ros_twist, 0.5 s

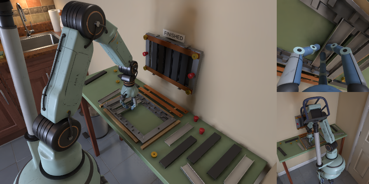R 366 118 21, -1 -1 -100, 0 100 -1, 19, tips 0 -18 146, 15 9 146, -15 9 146. Base. Camera -67 -503 677, 50 63 -59, 78 -63 -2

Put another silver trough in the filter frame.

twist: {linear: {x: -0.005, y: -0.029, z: 0.066}, angular: {x: 0.00, y: 0.00, z: -0.10}}
gripper: {position: 0.019}
thumb: {thumb_x: 0.000, thumb_y: 0.000, thumb_z: 0.000}
index: {index_x: 0.000, index_y: 0.000, index_z: 0.000}
middle: {middle_x: 0.000, middle_y: 0.000, middle_z: 0.000}
cmd_vel: {linear: {x: 0.000, y: 0.000}, angular: {z: 0.000}}
